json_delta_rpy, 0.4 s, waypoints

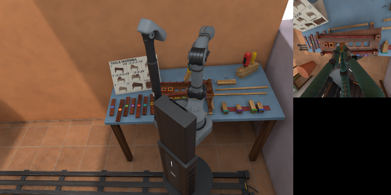R 334 265 348, -17 28 -95, 97 -13 -21, 13. Base. Camera -547 -501 1329, 36 58 -73, 75 -64 -15

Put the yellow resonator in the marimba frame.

{"arm": {"position": {"x": -78.1, "y": 57.6, "z": -24.1}, "rotation": {"roll": -15.2, "pitch": -8.8, "yaw": -3.4}, "grip": 0.00}, "base": {"forward": -0.1, "left": 0.2, "turn_left": 0.0}}
